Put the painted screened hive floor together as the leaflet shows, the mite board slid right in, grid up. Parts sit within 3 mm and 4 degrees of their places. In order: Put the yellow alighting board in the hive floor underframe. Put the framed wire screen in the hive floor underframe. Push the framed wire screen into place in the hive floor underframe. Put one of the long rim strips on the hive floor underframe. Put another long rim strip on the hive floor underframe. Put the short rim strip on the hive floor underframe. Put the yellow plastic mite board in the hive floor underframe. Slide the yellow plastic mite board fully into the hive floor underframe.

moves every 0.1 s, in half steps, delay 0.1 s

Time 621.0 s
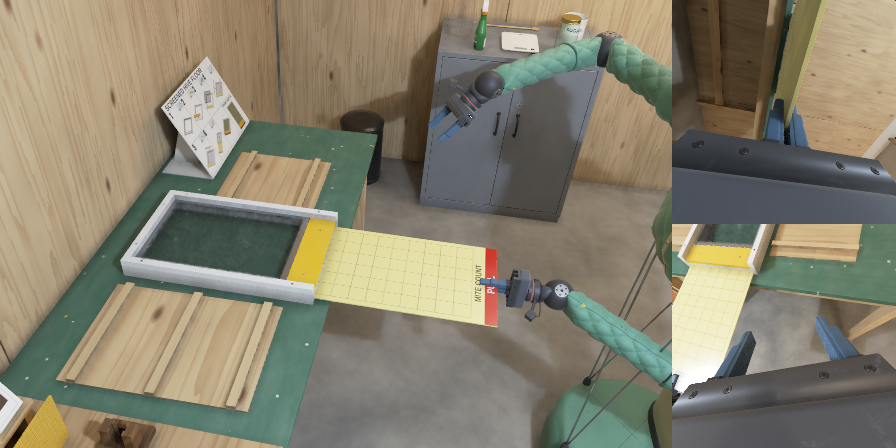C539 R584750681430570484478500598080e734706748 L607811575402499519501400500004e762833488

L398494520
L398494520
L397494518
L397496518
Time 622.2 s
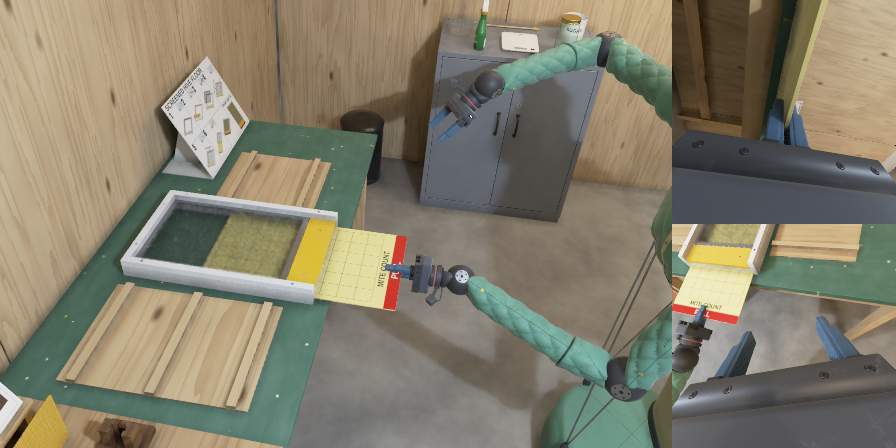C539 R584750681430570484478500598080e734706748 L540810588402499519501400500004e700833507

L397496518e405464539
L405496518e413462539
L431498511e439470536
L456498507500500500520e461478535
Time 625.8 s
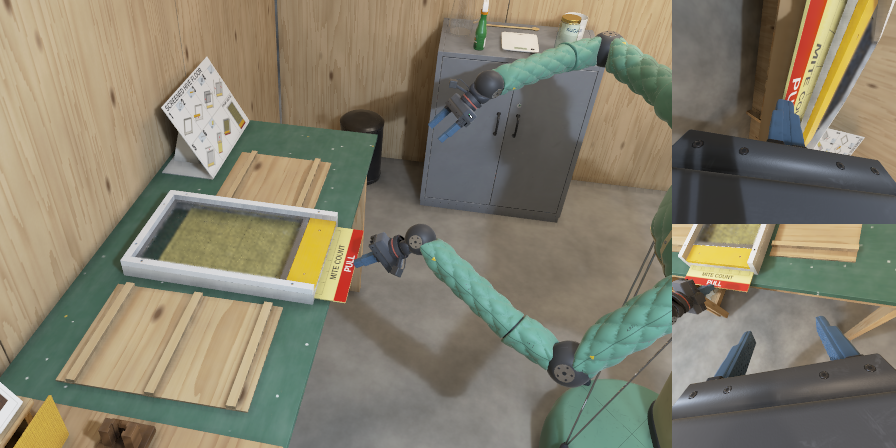C539 R584750681430570484478500598080e735705748 L519809592420557516444418511000e657815506

L452498506
L464498505
L478496504
L490496501
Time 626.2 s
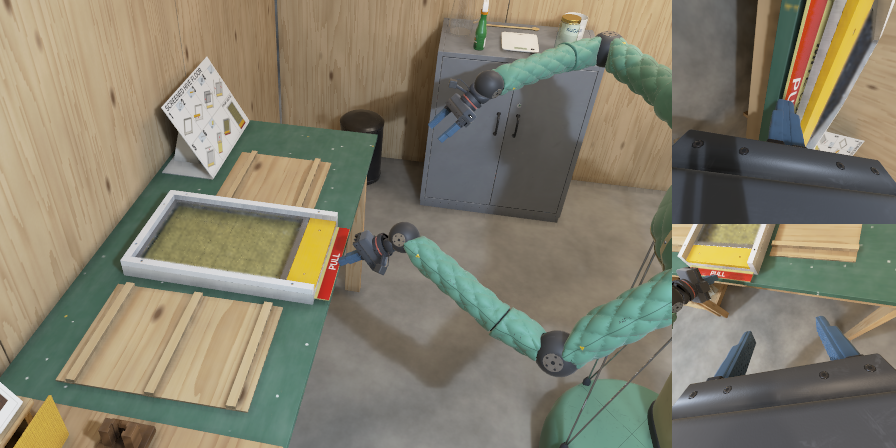C539 R584750681430570484478500598080e735705748 L509809594420557516444418511000e650810509

hold
hold
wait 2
L498496499
L496498499
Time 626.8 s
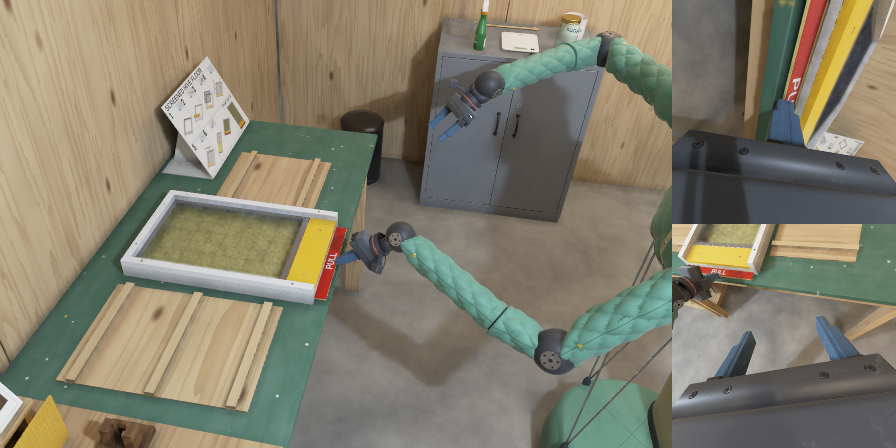C539 R584750681430570484478500598080e735705748 L507809594420557516444418511000e649809510

L496498499
L496498499
L496498499
L498498499
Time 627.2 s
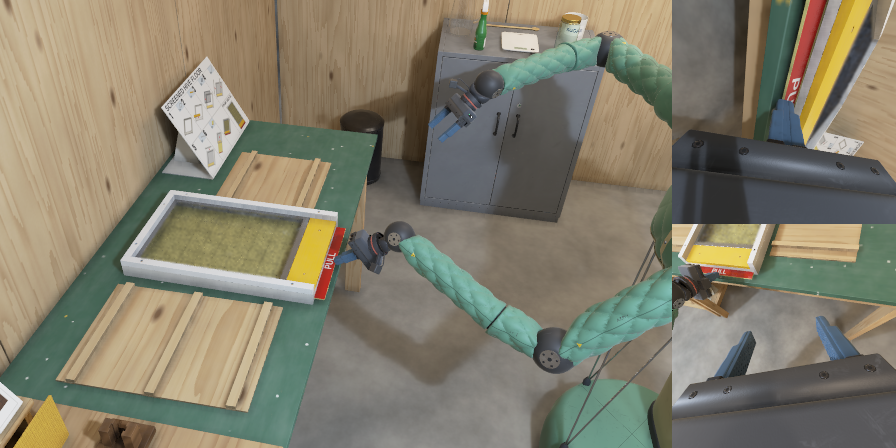C539 R584750681430570484478500598080e735705748 L506809594420557516444418511000e648808510

hold
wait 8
L508494498
L519488495
L538474488500500500500
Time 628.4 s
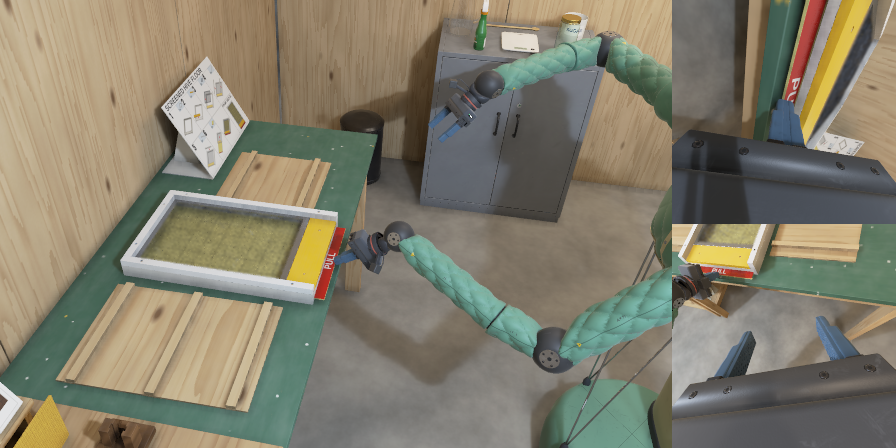C539 R584750681430570484478500597080e735705748 L507809594420557516444418511000e648808510

L553458480500500498510
L563438473499500496507
L566424469499500496527
L568414466500500494500
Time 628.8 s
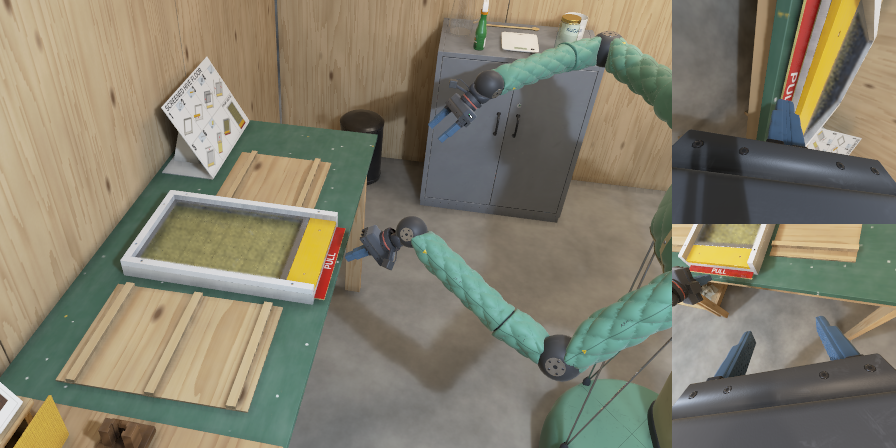C539 R584750681430570484478500598080e735705748 L516802591420559516443419512008e652812506

L565412465500500492540
L561414466498500492524e497498497
L560418468499498494533
L545438476499498496500
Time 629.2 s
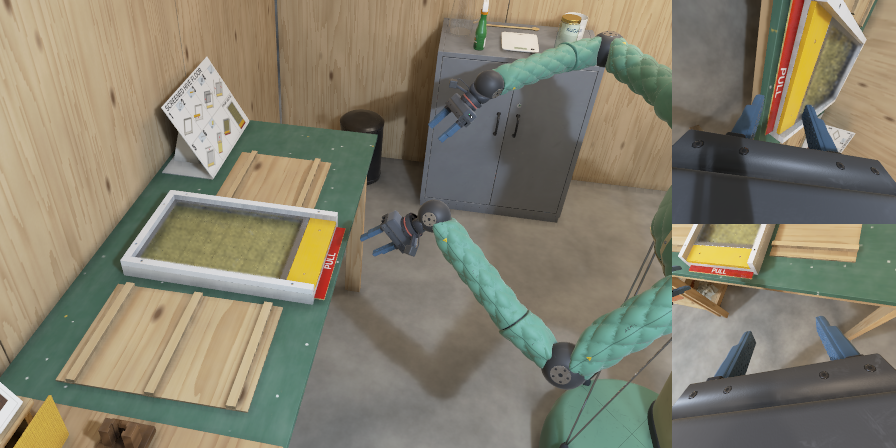C539 R584750681430570484478500597080e735705748 L530784584423562516439422512051e653813502

L530456482499500496500
L516478490
hold
hold
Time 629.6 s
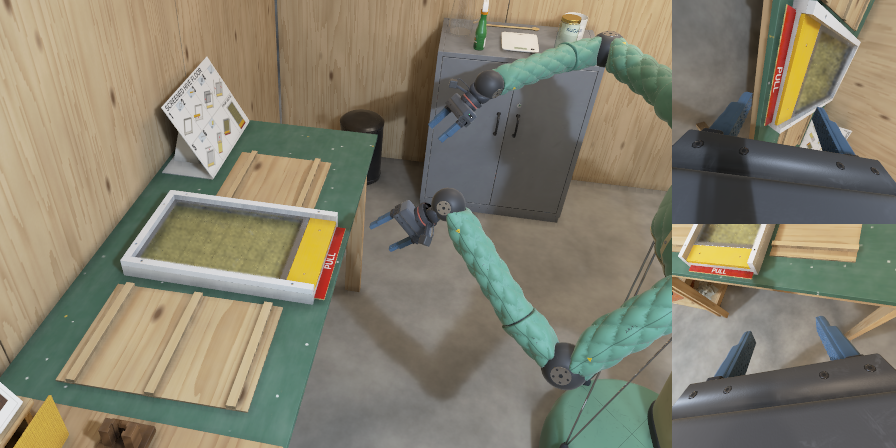C539 R584750681430570484478500597080e735705748 L537775581425564515437423513080e653813501

L501496498
hold
hold
hold
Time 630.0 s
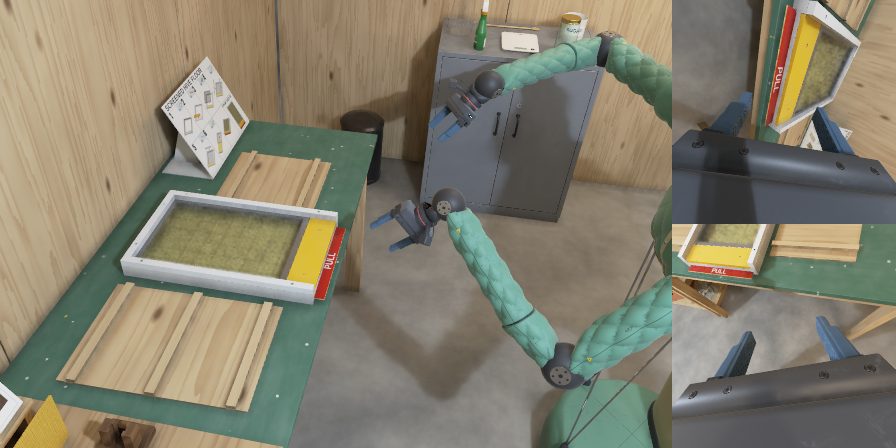C539 R584750681430570484478500597080e735705748 L537775581425564515437423513080e653813501

hold
hold
hold
hold
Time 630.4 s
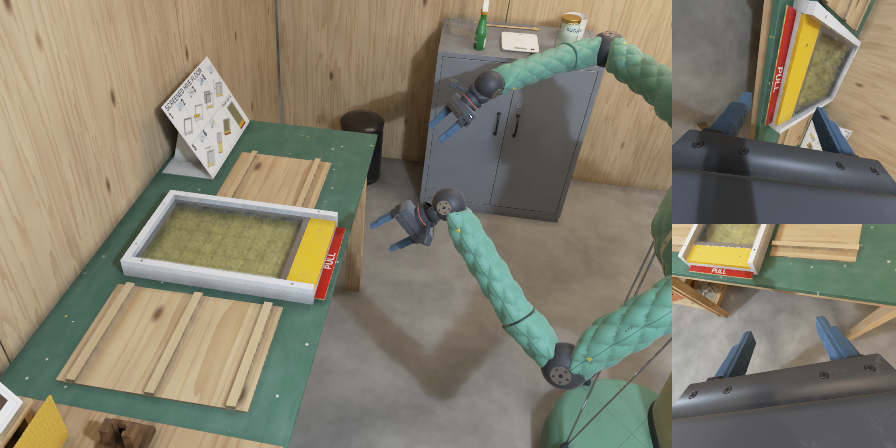C539 R584750681430570484478500597080e735705748 L537775580425564515437423513080e653813501

done
